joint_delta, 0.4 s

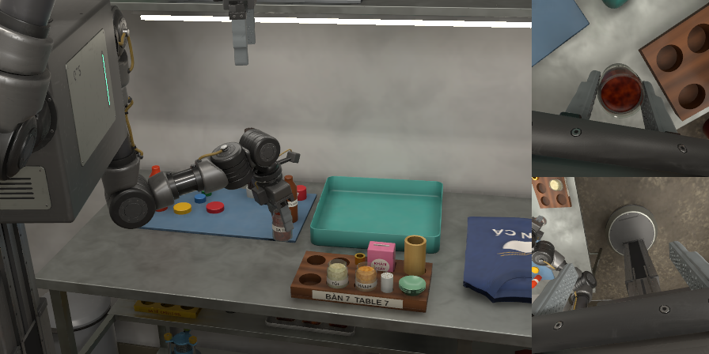R joints 157 -5 -119 99 -37 60 -154, 385 33 657, 0 0 -100, 0 -100 0, 110. L joints -2 3 22 109 16 -94 -4, 399 449 113, 20 13 -97, 55 -84 0, 47. Torso joints 923. Base. Camera 531 -1203 1004, -9 90 -42, 100 8 -5

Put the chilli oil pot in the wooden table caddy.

R500501500501500500500500 L519532314465503524628497 B500500500
